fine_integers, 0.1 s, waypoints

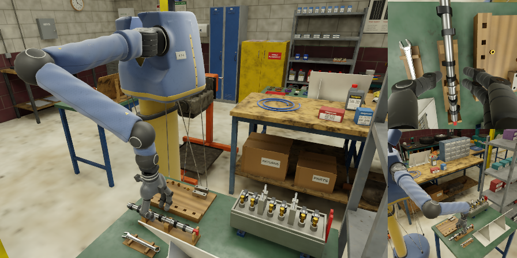R 513 -611 72, -4 13 -99, -7 99 13, 45, tips 0 -34 176, 15 33 178, -15 33 178. Camera 1124 -1098 763, -59 70 -41, 77 64 -2
51297,-61138,7175,1159,-30981,-1996,4513,0,-3440,17634,1517,3317,17784,-1517,3330,17801

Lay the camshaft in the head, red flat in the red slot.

51273,-61059,5402,1017,-31010,-1986,4520,0,-3489,17627,1517,3342,17788,-1517,3351,17805
